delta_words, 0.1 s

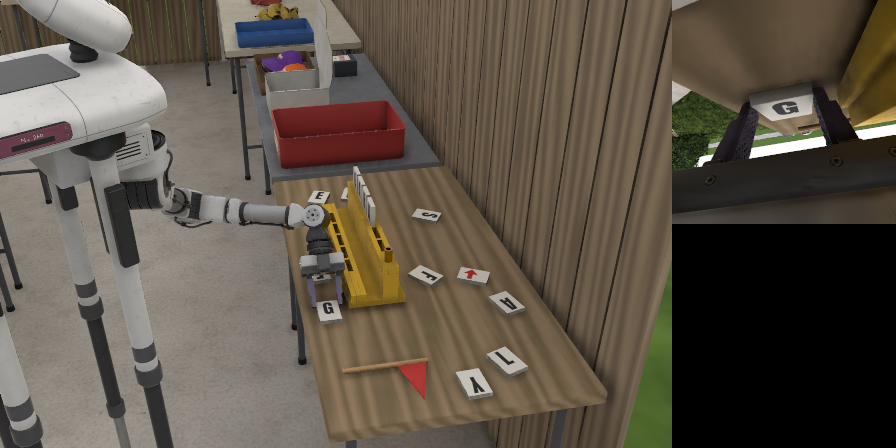R -43 1102 1486, 11 72 -68, 99 1 17, 55. Base. Camera 1120, -1 51 86, 100 2 0

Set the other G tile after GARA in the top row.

R tipaway 0 close 11
